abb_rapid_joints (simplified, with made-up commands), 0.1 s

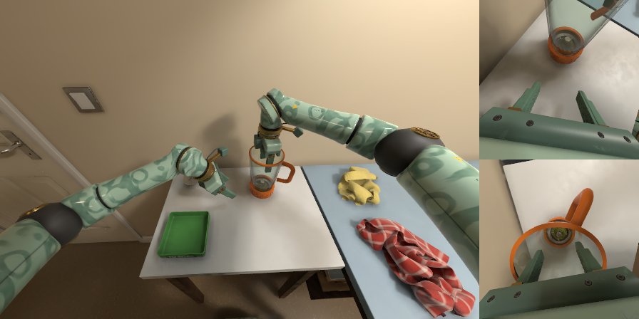R joints 89 21 -83 75 -135 113 101, 552 -116 159, 1 -1 -100, -100 -9 -1, 62. L joints 62 28 -68 96 -134 76 -33, 506 19 84, 18 -52 -84, -95 -33 -1, 70. Torso joints 367. Base. Camera 139 -4 550, 74 -3 -67, -5 -100 0
T_ROB_R: MoveAbsJ [89.3,21.3,-83.3,75.2,-134.9,113.4,100.9], v10, fine, tool0;
T_ROB_R: g_MoveTo 61.7;
T_ROB_L: MoveAbsJ [62.4,27.9,-68.2,95.6,-133.6,75.6,-33.0], v10, fine, tool0;
T_ROB_L: g_MoveTo 69.8;
Set_torso [367.0];
Set_base [0.0,0.0,0.0];

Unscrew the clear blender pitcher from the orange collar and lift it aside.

T_ROB_R: MoveAbsJ [89.3,21.3,-83.5,75.0,-134.7,113.2,100.1], v10, fine, tool0;
Set_base [-0.1,0.1,0.0];
